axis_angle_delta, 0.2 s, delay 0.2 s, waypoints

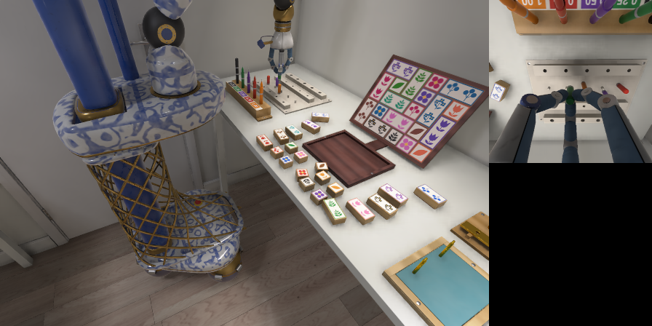R 489 63 927, 2 0 -100, 49 87 1, 8, tips 0 -12 145, 10 5 145, -10 6 145. Base. Camera -57 -796 1312, 31 69 -65, 91 -42 -2

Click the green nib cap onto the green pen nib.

position: -7.4 6.0 4.8; rotation: 0.42 0.88 -0.22 0.6; gripper: 0.0; thumb: 0.0 1.3 -0.7; index: -1.8 -0.9 -1.1; middle: 1.7 -1.0 -1.1
base: 0.0 0.0 0.0
